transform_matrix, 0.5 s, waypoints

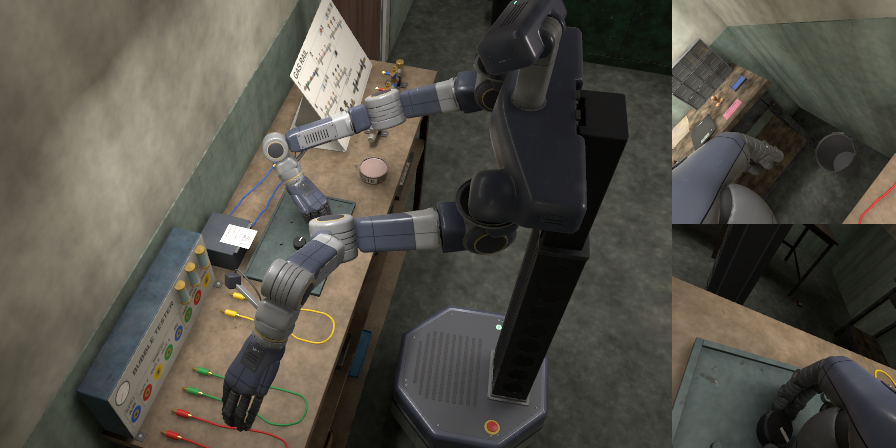R 504 -42 26, 0 0 -100, -86 50 0, 29, tips 15 24 124, 23 69 125, 6 68 125, -10 40 66, -21 39 60. L 451 611 341, 0 -1 -100, -41 -91 1, 96, tips 15 12 123, 21 -106 124, 4 -106 125, -13 -107 122, -28 -104 102. Base. Camera 166 1071 1428, 16 -61 -78, -98 -21 -3
right matrix: -0.504 -0.863 0.001 0.504 -0.863 0.504 -0.002 -0.042 0.001 -0.002 -1.000 0.026; gripper: 0.029; thumb: 0.015 0.024 0.124; index: 0.023 0.069 0.125; middle: 0.006 0.068 0.125; ring: -0.010 0.040 0.066; little: -0.021 0.039 0.060
left matrix: 0.913 -0.409 -0.001 0.451 -0.409 -0.913 -0.006 0.611 0.001 0.006 -1.000 0.341; gripper: 0.096; thumb: 0.015 0.012 0.123; index: 0.021 -0.106 0.124; middle: 0.004 -0.106 0.125; ring: -0.013 -0.107 0.122; little: -0.028 -0.104 0.102
base: 0.000 0.000 0.000

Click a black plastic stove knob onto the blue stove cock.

right gripper: 0.011; thumb: 0.018 0.054 0.113; index: 0.023 0.055 0.121; middle: 0.006 0.054 0.119; ring: -0.010 0.040 0.063; little: -0.021 0.040 0.056
left matrix: 0.913 -0.409 -0.001 0.451 -0.409 -0.913 -0.005 0.611 0.001 0.006 -1.000 0.341
